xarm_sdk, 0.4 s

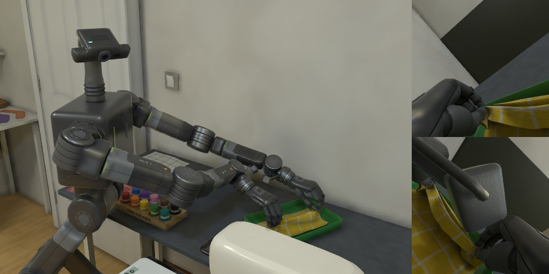R 587 40 58, 28 -18 -94, 80 -50 33, 0, tips 16 54 122, 21 67 125, 4 63 124, -13 61 121, -28 63 109. L 741 138 61, 43 -26 -87, -74 45 -50, 0, tips 20 -59 118, 20 -70 125, 4 -51 122, -13 -59 121, -27 -61 109. Base. Camera 512 -1208 831, -12 93 -35, 99 13 0
right.set_servo_cartesian([586.7, 40.2, 58.3, 160.5, 0.2, 57.6])
right.set_gripper_position(0)
right.move_thumb(16.2, 54.1, 121.6)
right.move_index(21.0, 66.7, 124.9)
right.move_middle(4.1, 62.7, 124.5)
right.move_ring(-13.0, 60.6, 121.3)
right.move_little(-27.9, 62.9, 109.5)
left.set_servo_cartesian([740.6, 137.8, 61.4, -150.1, -0.1, -121.2])
left.set_gripper_position(0)
left.move_thumb(19.9, -58.6, 117.9)
left.move_index(20.3, -70.0, 125.1)
left.move_middle(4.4, -50.8, 122.4)
left.move_ring(-12.8, -59.1, 121.1)
left.move_little(-27.3, -60.6, 108.7)
base.move(0.0, 0.0, 0.0)

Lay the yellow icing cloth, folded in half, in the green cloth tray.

right.set_servo_cartesian([573.8, 58.3, 44.9, 162.1, 0.0, 57.3])
right.move_thumb(19.3, 79.2, 106.7)
right.move_index(20.7, 49.8, 119.9)
right.move_middle(4.8, 55.9, 121.6)
right.move_little(-27.7, 63.9, 109.3)
left.set_servo_cartesian([729.6, 156.9, 45.7, -153.2, 0.1, -122.7])
left.move_thumb(18.9, -74.1, 108.0)
left.move_index(20.1, -54.4, 120.6)
left.move_middle(4.7, -47.2, 120.5)
left.move_ring(-12.8, -59.1, 121.2)
left.move_little(-27.2, -60.5, 108.7)
base.move(0.0, -0.1, 0.0)
